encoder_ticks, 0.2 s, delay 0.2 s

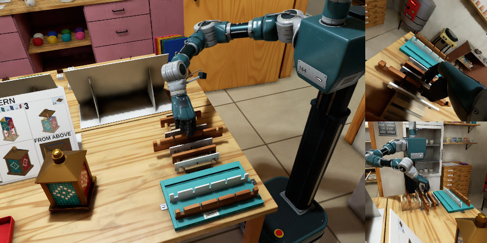R joints 69 51 -75 95 102 -61 -45, 530 -111 102, 0 1 -100, 16 99 1, 17, tips 15 31 125, 24 63 125, 6 63 126, -10 40 66, -21 39 60. Torso joints 744. Base. Camera 905 638 849, -33 -69 -64, -89 45 -3
2833,2627,1191,3128,3212,1355,1537,17,15,31,125,24,63,125,6,63,126,-10,40,66,-21,39,60,744,0,0,2048

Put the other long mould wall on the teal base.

2815,2624,1179,3115,3206,1372,1519,16,15,32,125,24,62,125,6,61,126,-10,41,66,-21,39,59,744,0,0,2048
